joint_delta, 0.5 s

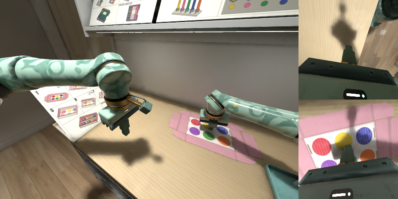R joints 103 32 -95 84 -145 105 34, 646 -230 819, 23 -25 -94, -26 -95 19, 0. L joints 127 42 -94 122 -107 108 -69, 434 148 950, 1 -1 -100, -91 40 -1, 0. Torso joints 187. Base. Camera 224 18 1238, 82 17 -55, 21 -98 0

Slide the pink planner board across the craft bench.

R497496497527492509526501 L500501500500500500500501 B500500500
